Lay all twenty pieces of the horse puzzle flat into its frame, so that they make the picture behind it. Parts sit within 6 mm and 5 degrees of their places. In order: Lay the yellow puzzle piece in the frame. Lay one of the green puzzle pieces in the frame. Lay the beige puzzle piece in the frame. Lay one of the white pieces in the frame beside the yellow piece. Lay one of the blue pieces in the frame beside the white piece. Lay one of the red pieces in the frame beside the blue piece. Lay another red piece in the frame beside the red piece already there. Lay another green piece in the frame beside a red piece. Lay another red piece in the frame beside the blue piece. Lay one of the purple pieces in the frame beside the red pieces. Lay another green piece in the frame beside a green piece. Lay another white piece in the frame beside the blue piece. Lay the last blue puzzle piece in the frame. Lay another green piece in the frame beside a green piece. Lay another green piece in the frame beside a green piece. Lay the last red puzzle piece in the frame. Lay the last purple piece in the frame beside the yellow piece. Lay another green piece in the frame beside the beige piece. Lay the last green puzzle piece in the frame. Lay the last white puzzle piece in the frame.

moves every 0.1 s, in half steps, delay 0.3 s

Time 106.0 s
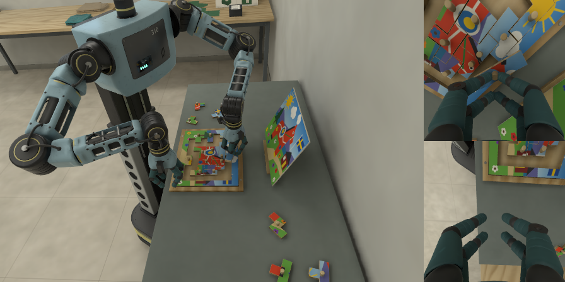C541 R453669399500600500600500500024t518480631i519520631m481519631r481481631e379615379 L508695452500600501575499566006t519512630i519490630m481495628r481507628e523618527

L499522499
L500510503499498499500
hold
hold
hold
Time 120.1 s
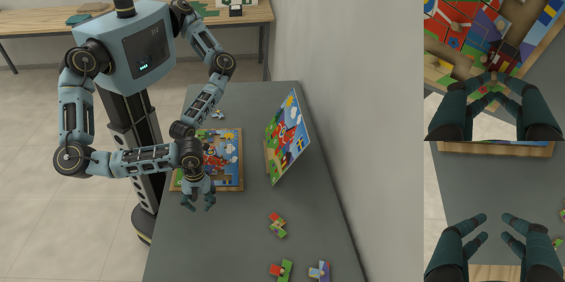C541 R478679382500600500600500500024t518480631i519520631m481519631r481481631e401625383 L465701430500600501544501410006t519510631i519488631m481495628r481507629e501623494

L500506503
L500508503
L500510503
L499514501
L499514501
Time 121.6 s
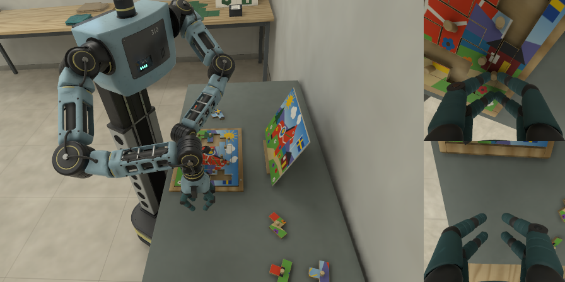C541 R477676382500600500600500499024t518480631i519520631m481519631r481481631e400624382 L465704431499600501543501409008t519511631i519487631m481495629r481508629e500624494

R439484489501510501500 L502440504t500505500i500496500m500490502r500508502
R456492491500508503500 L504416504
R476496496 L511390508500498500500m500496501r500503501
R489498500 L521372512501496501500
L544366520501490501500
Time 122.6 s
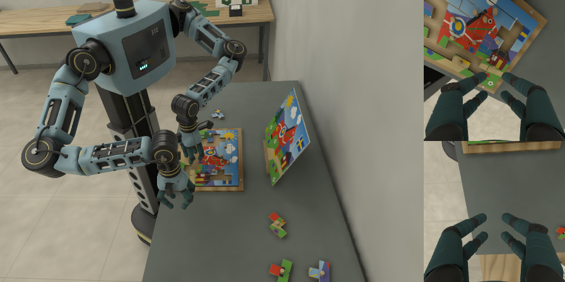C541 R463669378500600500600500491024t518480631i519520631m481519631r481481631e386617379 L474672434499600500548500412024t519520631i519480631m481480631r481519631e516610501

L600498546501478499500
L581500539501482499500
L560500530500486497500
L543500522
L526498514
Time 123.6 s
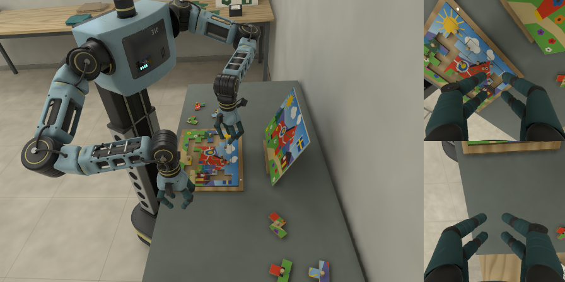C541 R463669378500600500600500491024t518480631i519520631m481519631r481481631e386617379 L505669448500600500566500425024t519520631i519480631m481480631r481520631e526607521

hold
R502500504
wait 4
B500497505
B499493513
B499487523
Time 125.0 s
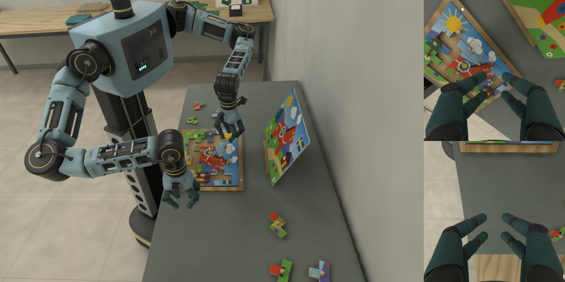C541 R469669378500600500600500499024t518480631i519520631m481519631r481481631e394617370 L505669450500600500572500431024t519520631i519480631m481480631r481520631e519607526

B498463569
B498460574
B499458578
B499456580
R499500501 B498456581
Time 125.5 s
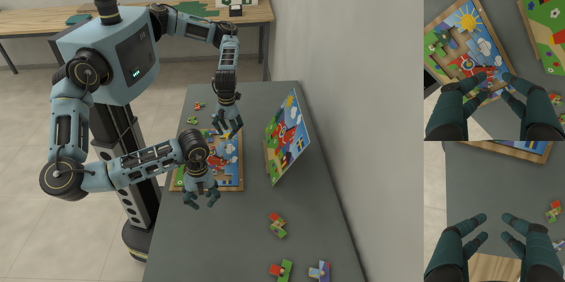C541 R483669378500600500598500519024t518480631i519520631m481519631r481481631e409617357 L504669456500600500585500447024t519520631i519480631m481480631r481520631e503607533

B498456581
B498456580
B499457578
L499500501 B499459575
B498462571
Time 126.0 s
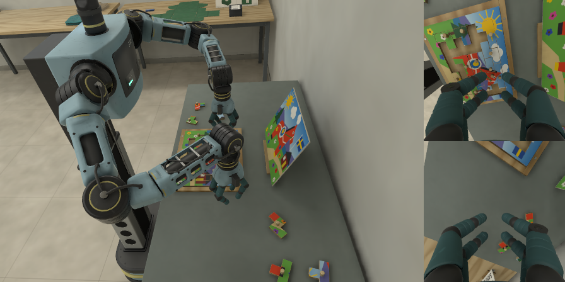C541 R504669383500600500588500548024t518480631i519520631m481519631r481481631e440617341 L500669464500600500597500475024t519520631i519480631m481480631r481520631e477607537

B498465566
B498468559
B498472551
B498476543
B499481535
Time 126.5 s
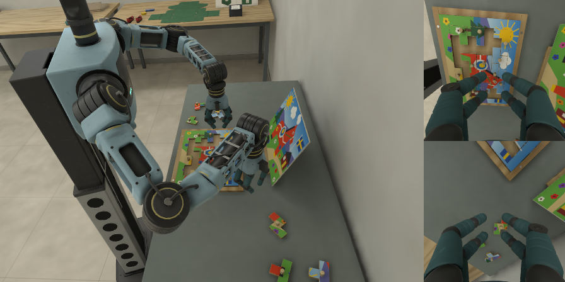C541 R521669394500600500570500571024t518480631i519520631m481519631r481481631e475617335 L494669470500600500600500504024t519520631i519480631m481480631r481520631e449607533

B499486527
B499491517
B500496507
hold
hold
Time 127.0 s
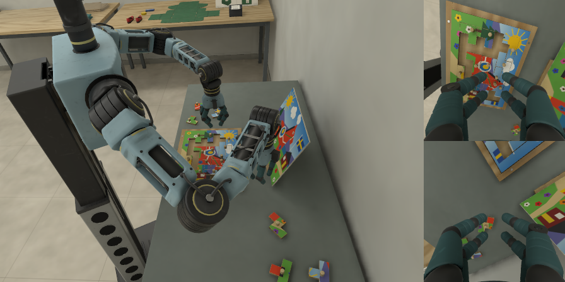C541 R529669401500600500559500580024t518480631i519520631m481519631r481481631e489617336 L491669473500600500598500518024t519520631i519480631m481480631r481520631e438607529

hold
hold
hold
R497506500e500510503 L497506500e500508500
R497520500e500524503 L497520500e500522500
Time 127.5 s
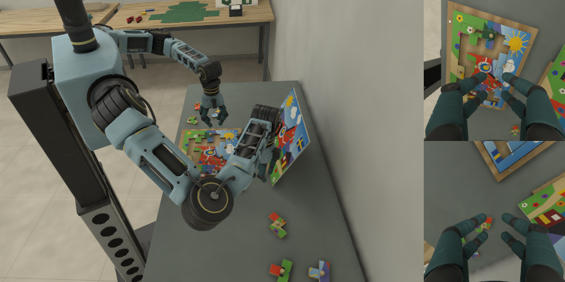C541 R529669401500600500559500581024t518480631i519520631m481519631r481481631e489617336 L491669473500600500598500519024t519520631i519480631m481480631r481520631e439607529

R497538503e500540503 L497538503e500538500
R499554501e500550503 L499556501e501550499
R497560500e500554503 L499562501e500556497
R497558500e500554503 L497558500e500556497
R497552500e501552501 L496552499e500552500
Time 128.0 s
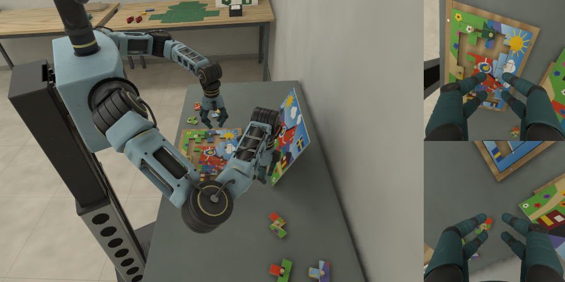C541 R529672401500600500559500581024t518480631i519520631m481519631r481481631e489620336 L491672473500600500598500519024t519520631i519480631m481480631r481520631e439610529

R497550500e501554501 L496550499e500552500
R497550500e501554501 L497552500e500554500
R497550500e500556503 L499552501e500554500
R499548501e501554501 L499548501e500552500
R499540501e503552503 L497540500e501548501
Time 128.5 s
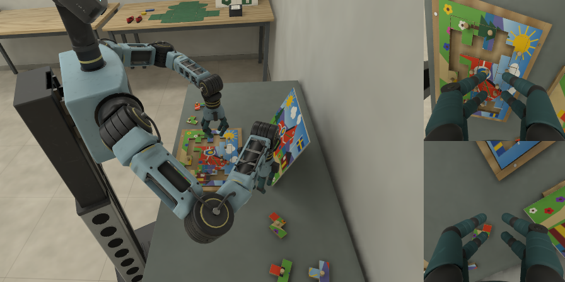C541 R529684401500600500559500581024t518480631i519520631m481519631r481481631e489631336 L491684473500600500598500519024t519520631i519480631m481480631r481520631e439621529

R497524500e504536501 L497524500e501532501
hold
hold
hold
R504500487500512500500 L492500517
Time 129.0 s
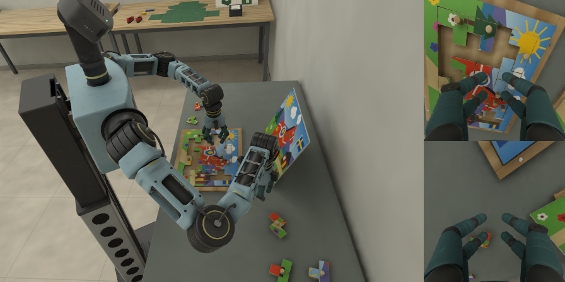C541 R529694401500600500559500581024t518480631i519520631m481519631r481481631e489642336 L491694473500600500598500519024t519520631i519480631m481480631r481520631e439632529

R512500470500524500500 L488500536
R523500444500546500500 L479500566500498500500
R531500422500564500500 L472500590
R539500404501580499500 L463500620500496500500
R542502399500586497500 L458500640
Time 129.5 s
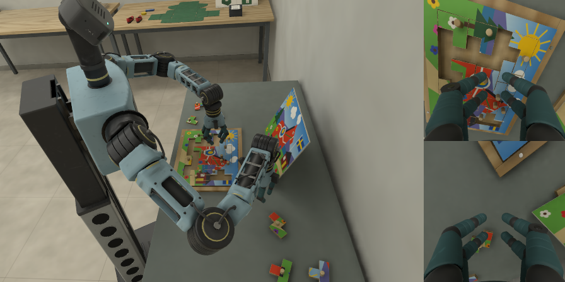C541 R530694399500600500563500577024t518480631i519520631m481519631r481481631e489642335 L490694475500600500598500519024t519520631i519480631m481480631r481520631e437632531

R538512409499578499500 L452500654500496500500
R530524426499564499500 L451500661
R519530452499542499500 L451500661501496501500
R509532473499524499500 L451500661501496501500
R504522487 L451500661
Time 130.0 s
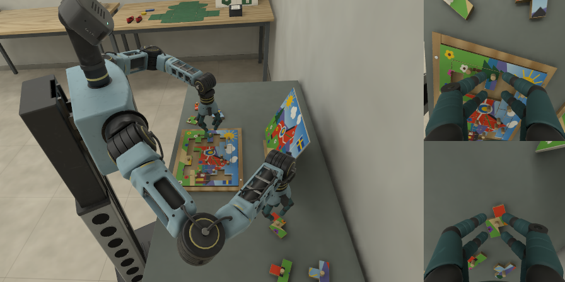C541 R539696379500600501596500530024t518480631i519520631m481519631r481481631e483634325 L482694503501600499598500521024t519520631i519480631m481480631r481520631e415628546

R500510494500504500500 L452500659501496501500
L455500651503496500500
L458504637
L464514613503498500500
L472526587
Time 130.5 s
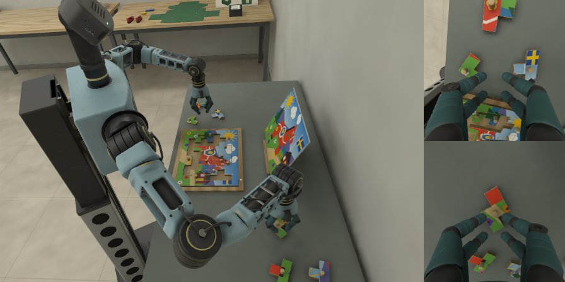C541 R541701374500600500599500515024t518480631i519520631m481519631r481481631e483634325 L472694537500600499597500524024t519520631i519480631m481480631r481520631e397623550

L481532557
L488532533501498499500
L495522514
hold
hold
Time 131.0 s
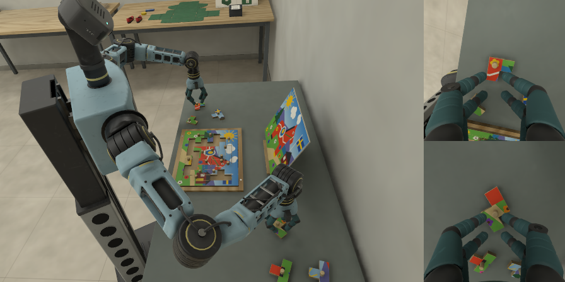C541 R541701374500600500599500515024t518480631i519520631m481519631r481481631e483634325 L466698557500600500597500525024t519520631i519480631m481480631r481520631e393623551

hold
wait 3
L500500497
hold
hold
L499498499
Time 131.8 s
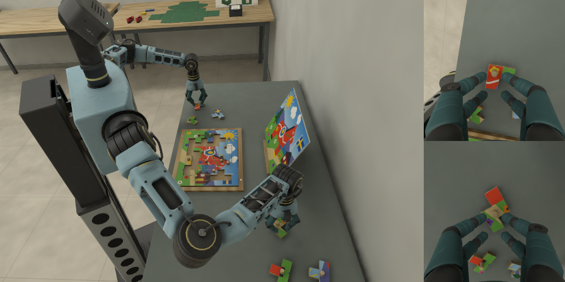C541 R541701374500600500599500515024t518480631i519520631m481519631r481481631e483634325 L466701558500600500597500526024t519520631i519480631m481480631r481520631e393623551

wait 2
R500506497
R503512497
R503520497
R501522499
R499518499
R497512500
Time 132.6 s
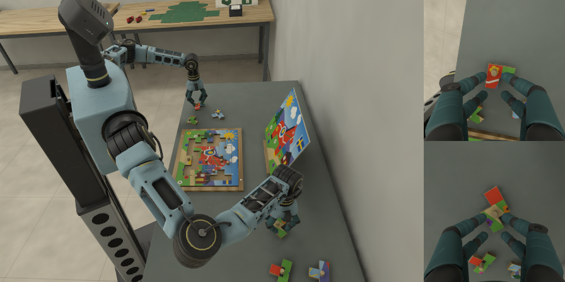C541 R541702374500600500599500515024t518480631i519520631m481519631r481481631e483635326 L466701558500600500597500526024t519520631i519480631m481480631r481520631e393623551

R497506500
hold
hold
R499500499
hold
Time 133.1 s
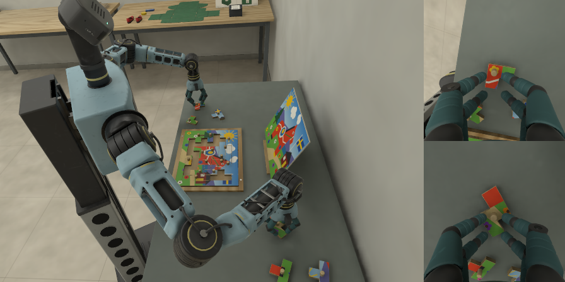C541 R541705374500600500599500515024t518480631i519520631m481519631r481481631e483636326 L466701558500600500597500526024t519520631i519480631m481480631r481520631e393623551

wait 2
Rt500504500i500496500m500496500r500505500
R499498499
Rt500504500i500496500m500496500r500505500
Rt500504500i500496500m500496500r500505500
Rt500504500i500496500m500496500r500505500
Rt500504500i500496500m500496500r500504500
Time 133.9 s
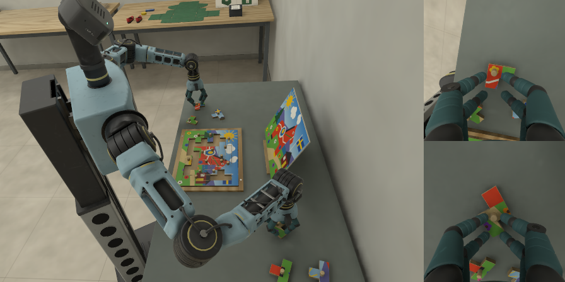C541 R541705374500600500599500515017t518483631i519517631m481516631r481484631e483637326 L466701558500600500597500526024t519520631i519480631m481480631r481520631e393623551

Rt500504500i500496500m500496500r500503500
Rt500501499i500497499m500498499r500503499
Rt500505497i500491496m500492496r500509496
Rt500509495i500484492m500486493r500515492
R499496499t500510496i500484493m500486494r500514493
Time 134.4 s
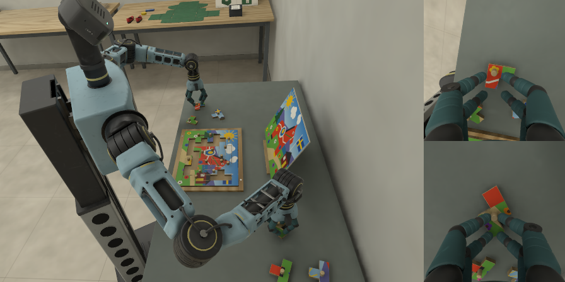C541 R541705374500600500599500515009t518488631i519513631m481511631r481490631e483636326 L466701558500600500597500526024t519520631i519480631m481480631r481520631e393623551

R499482499i500484493
R494466500499502499500
R479448513499506499500
R458438532500510500500t500510496
R428448561500518500500
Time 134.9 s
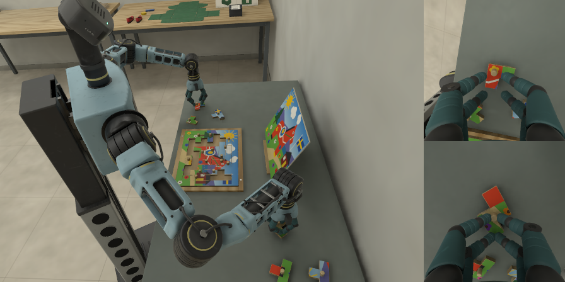C541 R541704374500600500599500515006t518489630i519511630m481506629r481495629e483636326 L466701558500600500597500526024t519520631i519480631m481480631r481520631e393623551

R401466583501524501500
R383486599501530501500
R374494606501532501500
R371500609501532501500
R369500610501534501500
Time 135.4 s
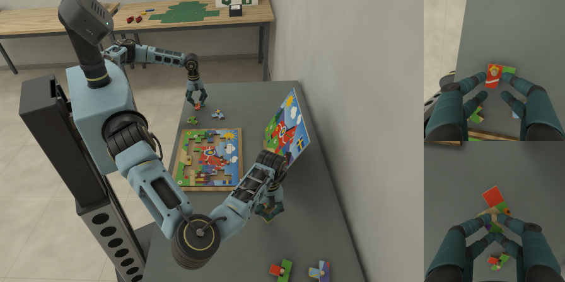C541 R529694384501600500600499504006t518489630i519511630m481506629r481495629e482632324 L466701558500600500597500526024t519520631i519480631m481480631r481520631e393623551

R372500610501534501500
R374498612501534501500e509590586
R374498612501532501500e520572597
R374498612503532500500e536550607
R372498610503532500500e546532616 Le504494501
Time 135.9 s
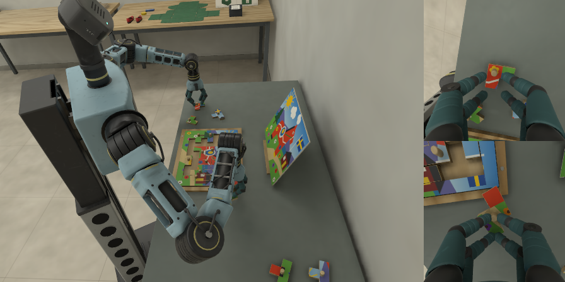C541 R502694407500600499598500479006t518489630i519511630m481506629r481495629e483646332 L466701558500600500597500526024t519520631i519480631m481480631r481520631e393623551

R375498607501532501500e549518628
R383500599501530501500e541510631
R394506587501528501500e517516624
R412516571501522501500
R433526555501518501500
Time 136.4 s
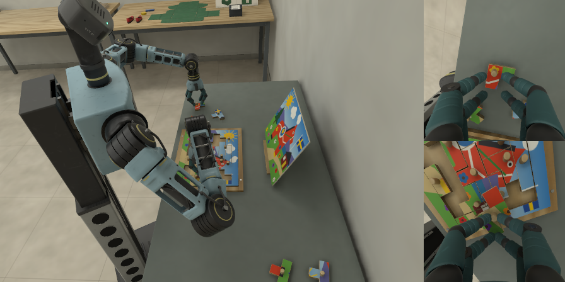C541 R476694431501600500590499457006t518489630i519511630m481506629r481495629e489657355 L466701558500600500597500526024t519520631i519480631m481480631r481520631e393623551

R460532531
R482532513
R494524503
R499512499
hold
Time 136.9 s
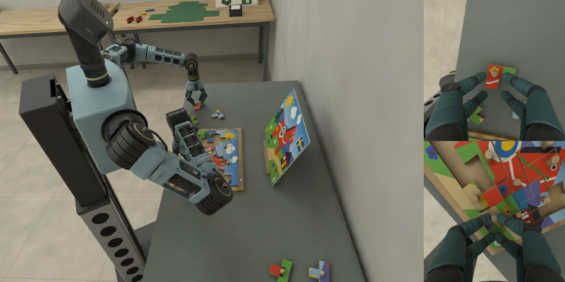C541 R461698444501600499584499445006t518489630i519511630m481506629r481495629e489662375 L466701558500600500597500526024t519520631i519480631m481480631r481520631e393622551

hold
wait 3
R501500496
hold
hold
hold
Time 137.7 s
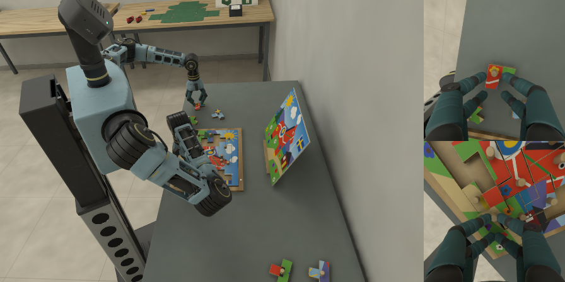C541 R461701444500600500584500445006t518489630i519511630m481506629r481495629e488663375 L466701558500600500597500526024t519520631i519480631m481480631r481520631e393622551

R500500494500498500500 L498504496
R500500494500496500500 L498510493
R500500494 L500518494
R500502494 L500520494
R500504497 L500518497
R500506497 L499512499
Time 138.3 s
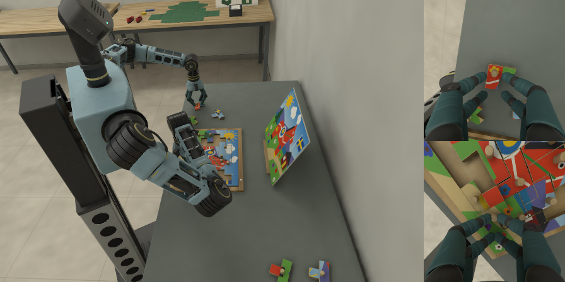C541 R461701444500600500584500446006t518489630i519511630m481506629r481495629e489662374 L466702558500600500597500526024t519520631i519480631m481480631r481520631e393623551

R500508497 L499506499
R500510497
R500514497
R499516499
R499512499
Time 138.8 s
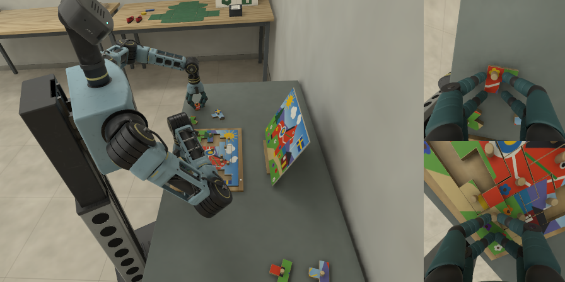C541 R461702443500600500585500447006t518489630i519511630m481506629r481495629e489662374 L466705558500600500597500526024t519520631i519480631m481480631r481520631e394624550

hold
hold
Rt500507498i500488495m500492496r500509496 Lt500496500i500505500m500504500r500495500
R499500499t500502500i500496499m500497499r500503499 L500498497
Rt500499500i500501500m500501500r500499500 Lt500496500i500505500m500504500r500495500
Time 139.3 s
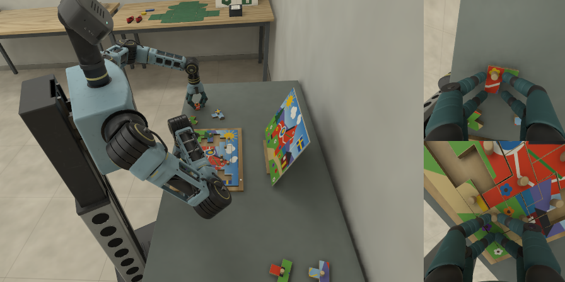C541 R461704443500600500584500446006t518489630i519511630m481506629r481495629e488663373 L466705558500600500597500526024t519520631i519480631m481480631r481520631e394624550

R497496497t500497500i500503500m500503500r500497500 Lt500496500i500505500m500504500r500495500
R498484496t500495500i500505500m500505500r500495500 Lt500496500i500505500m500504500r500495500
R503470491t500492500i500507500m500509501r500490501 Lt500496500i500505500m500504500r500495500
R522462474t500495500i500505500m500509501r500490501 Lt500496500m500504500
R544464448m500508501r500492501e526470447 Lt500498499i500504498m500502499r500497499
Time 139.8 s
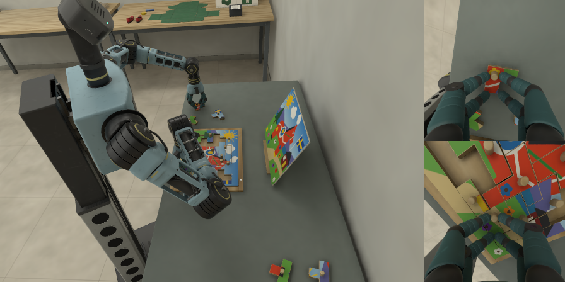C541 R461703443500600500584500446013t518486630i519515631m481509629r481492629e488663373 L466705558500600500597500525011t519514631i519487631m481486631r481513631e394624550

R570476421m500505501r500495501e528454405 Lt500494497i500511495m500508496r500491496
R590488398t500499501r500497501e521438374 L498494496t500490495i500517491m500513493r500486492
R601494386e507424357 L498482496t500489495i500518492m500513494r500486493
R605498379 L500468494500498500500m500511495
R606498377499498499500 L502452483500490500500
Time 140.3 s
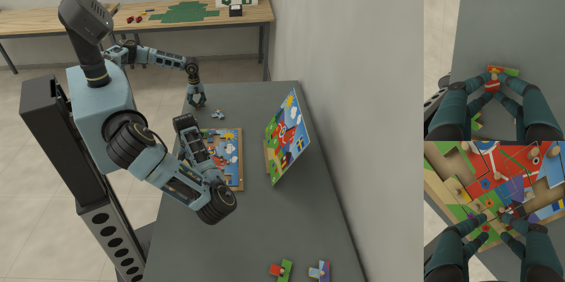C541 R471697432500600501585500447023t518480631i519519631m481519630r481481631e492656360 L466705558500600500597500525007t519512630i519489631m481493628r481505629e394624550

R606498377 L506440462500480500500
R608498379 L515448426500462500500
R609498377 L523464392500446500500
R609500377 L528480369499432501500
R609498377 L530490359499426501500
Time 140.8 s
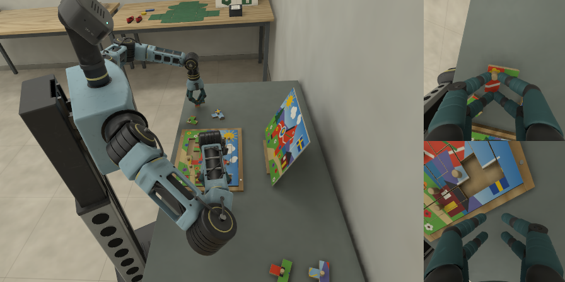C541 R492697410500600500585500447024t518480631i519519631m481519631r481481631e490640335 L467697554501600500595499532006t519511630i519489631m481493628r481505628e393622551

R608498379 L529498357499424501500
R608498379 L528500358500424500500
R608498379499498499500 L528500358499422499500e575524480
R608498379 L527500359499422499500e580524474
R605498379 L522500361497422500500
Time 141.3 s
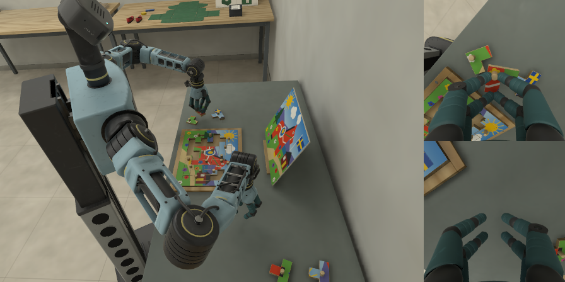C541 R515697384500600500585500447024t518480631i519519631m481520631r481481631e482620320 L473694527500600501568500573006t519511630i519489631m481493628r481505628e400624550

R605498379 L521500365497424500500
R604498380 L519502377497430500500
R602498385 L516504391499438499500
R595498392 L511516413500452500500
R587500403 L507526435500464500500
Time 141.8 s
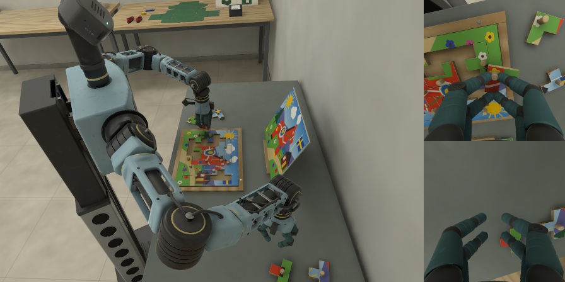C541 R538697359500600500585500448024t518480631i519519631m481520631r481481631e479614318 L479694497500600500519500598006t519511630i519489631m481493628r481505628e417630544

R569506419 L502532463499478499500
R557512435499498499500 L500530483
R539518457 L497522497
R525518474
R511514488
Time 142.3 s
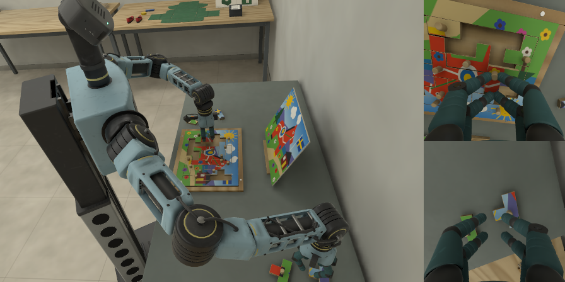C541 R559698336500600501585501448024t518480631i519519631m481520631r481481631e485623323 L481699482500600501489499599006t519511630i519489631m481493628r481505628e428637536

hold
hold
L497498500
hold
hold
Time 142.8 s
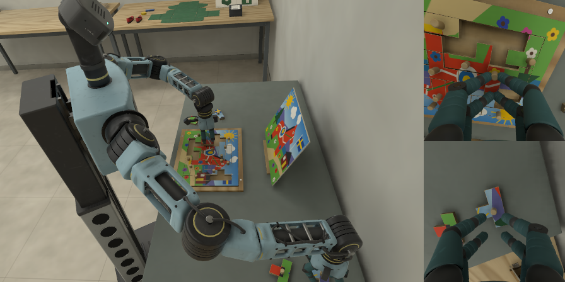C541 R562701332500600500586500449024t518480631i519519631m481520631r481481631e488626326 L482701482500600500488500599006t519511630i519489631m481493628r481505628e427638536

hold
hold
R496498504 L497500503
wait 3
R497502503 L493500502499502501500
R497508503 L492500503
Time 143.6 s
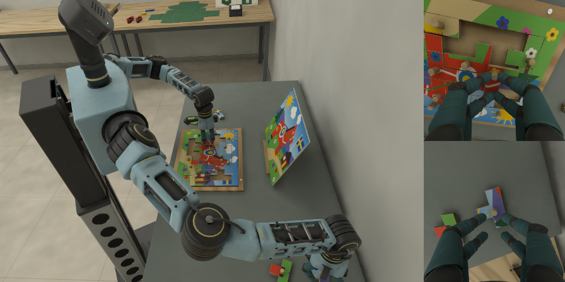C541 R562701333500600500586500449024t518480631i519519631m481520631r481481631e488626326 L481701482500600500488500599006t519511630i519489631m481493628r481505628e427638536

R497516503 L492502503
R499520501 L494502503
R499518501 L496504502
R499512501 L499504501
L499508501
L497510500
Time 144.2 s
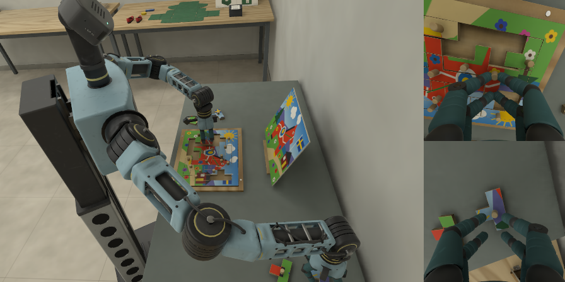C541 R562703333500600500586500449024t518480631i519519631m481520631r481481631e488628327 L481701482500600499489500599006t519511630i519489631m481493628r481505628e427638536

L496514502
L497516500499500499500
L497512500
hold
hold
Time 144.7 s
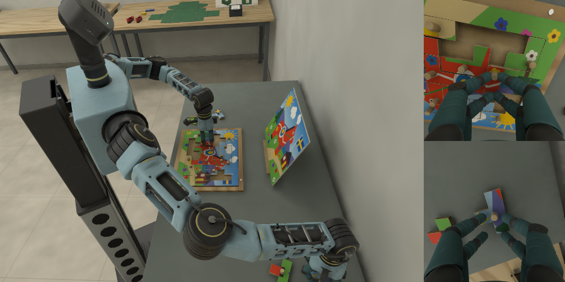C541 R562705333500600500586500449024t518480631i519519631m481520631r481481631e488628328 L480703482499600500489500599006t519511630i519489631m481493628r481505628e426638536

R497500500t500506500i500496501m500496501r500505500 Lt500492497i500514494m500508497r500492496
L499500501t500497499i500505498m500503499r500497499
Rt500506500i500496500m500495500r500505500 Lt500501500i500499500m500499500r500501500
Rt500506500i500495500m500494500r500505500 L499496501t500503500i500497500m500497500r500503500
Rt500505500i500494500m500494500r500505500 L497484500t500505500i500495500m500495500r500505500
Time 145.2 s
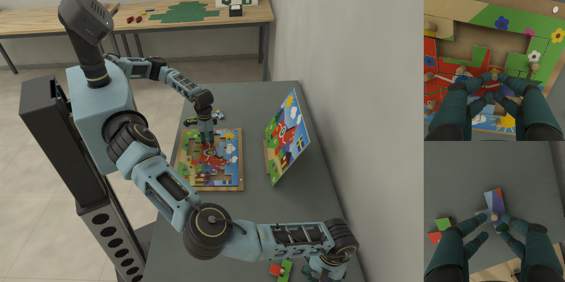C541 R562705333500600500586500449017t518484631i519517631m481517631r481484631e488629328 L480704482500600499489501599007t519512630i519489631m481493629r481505629e426639536

Rm500495500r500504500 L496470504500502500500t500508500i500492500m500492501r500510501
Rt500503498i500496498m500496498r500503498 L486462526500510500500t500505501m500492502r500511502
R496494502t500507496i500490495m500491495r500509496 L476464554500522500500i500496500m500493502r500509502
R496482502t500510495i500485493m500488494r500512494e503488497 L462474586500536500500
R496466504500498500500t500510495i500484492m500488494r500512494 L453484610500548500500m500497501r500503501
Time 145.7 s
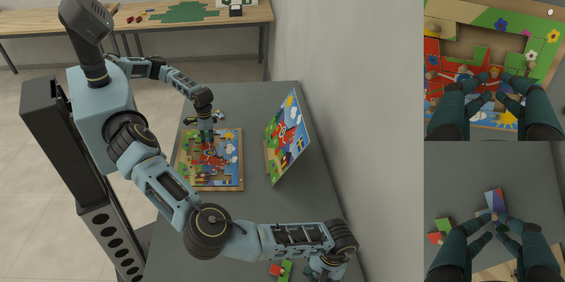C541 R562705333500600500586500449009t518488632i519513632m481510631r481490631e488628328 L480700483500600499491501600022t519520631i519481631m481485630r481514630e425637537

R490448519500488500500t500510496i500483492 L445492624500554500500
R481438540500474500500m500490495r500510495 L443498629503554500500e400456543
R468448574500452500500 L445500621503552500500m500499500r500501500e409458532
R456466604500432500500 L449502609503546500500
R448484627500418500500 L457506591501540501500
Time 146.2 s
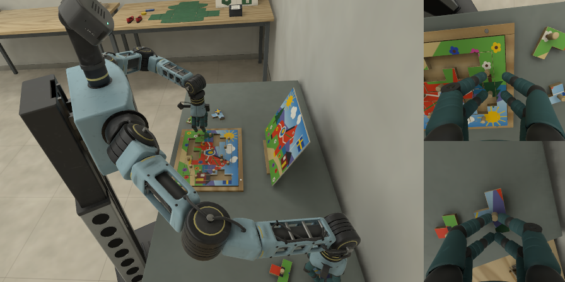C541 R561698336500600500589500454006t518490630i519512631m481506628r481494628e487624325 L471697505500600499523501597024t519520631i519480631m481481631r481519631e408630547

R444494637500410500500 L465512577501532501500
R444498643501408501500 L476516554500524500500
R444500645500406503500 L482518536501514499500
R442500650501406501500 L489512517501508499500
R444498651501408501500
